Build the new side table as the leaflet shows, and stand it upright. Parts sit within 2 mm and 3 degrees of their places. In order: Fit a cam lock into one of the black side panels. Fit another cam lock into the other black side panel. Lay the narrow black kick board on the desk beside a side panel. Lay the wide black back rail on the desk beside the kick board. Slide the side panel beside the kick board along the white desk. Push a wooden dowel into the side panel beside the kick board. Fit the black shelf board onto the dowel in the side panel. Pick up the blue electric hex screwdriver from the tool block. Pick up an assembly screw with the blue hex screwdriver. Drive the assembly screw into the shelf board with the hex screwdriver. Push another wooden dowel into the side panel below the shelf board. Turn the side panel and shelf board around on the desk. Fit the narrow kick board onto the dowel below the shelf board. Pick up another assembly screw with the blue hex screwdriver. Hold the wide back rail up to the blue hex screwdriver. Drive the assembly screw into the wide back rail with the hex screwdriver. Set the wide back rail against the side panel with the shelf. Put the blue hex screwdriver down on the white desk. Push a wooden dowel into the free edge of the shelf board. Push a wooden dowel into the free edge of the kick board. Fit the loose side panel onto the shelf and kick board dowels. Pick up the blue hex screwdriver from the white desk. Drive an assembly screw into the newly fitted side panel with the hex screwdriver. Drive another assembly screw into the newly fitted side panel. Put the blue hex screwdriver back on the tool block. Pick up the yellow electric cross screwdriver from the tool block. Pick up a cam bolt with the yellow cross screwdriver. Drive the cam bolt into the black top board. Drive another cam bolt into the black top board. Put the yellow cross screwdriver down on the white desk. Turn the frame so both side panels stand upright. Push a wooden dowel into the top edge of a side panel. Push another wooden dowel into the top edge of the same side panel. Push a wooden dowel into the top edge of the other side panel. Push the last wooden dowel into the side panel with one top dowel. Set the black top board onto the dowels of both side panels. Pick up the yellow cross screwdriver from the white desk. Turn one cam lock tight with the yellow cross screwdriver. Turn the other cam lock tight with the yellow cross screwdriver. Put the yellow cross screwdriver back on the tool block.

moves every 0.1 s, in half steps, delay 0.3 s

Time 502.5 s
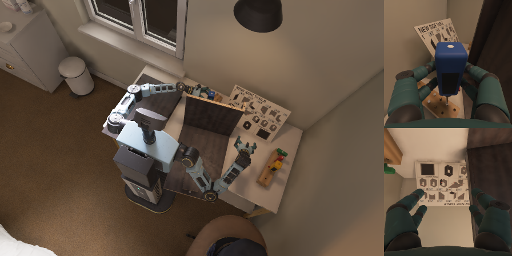C566 R614861380531564570409500541086t518449631i519551631m481551631r481448631e560884309 L563876468595525481481497402034t518527631i519477629m481476629r481527632e436860460

L500500500
L502498499
hold
L502496496
L500496494
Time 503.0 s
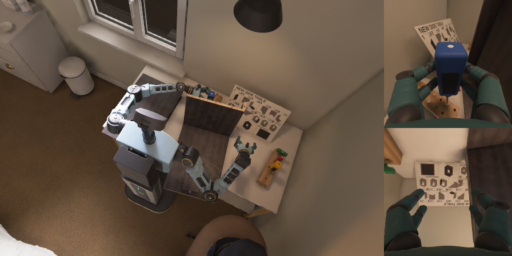C566 R613861379531564570409500541086t518449631i519551631m481551631r481448631e560884309 L563876468595525481482497402034t518527631i519477629m481476629r481527632e436860460

hold
L499494496
L497496497
L497498497
L497500497
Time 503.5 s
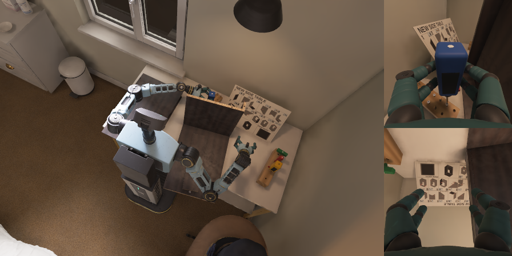C566 R614861380531564570409500541086t518449631i519551631m481551631r481448631e560884309 L564876468595526481481497402034t518527631i519477629m481476629r481527632e437859460

L497502497
L497504497
L497504500
hold
L499502498
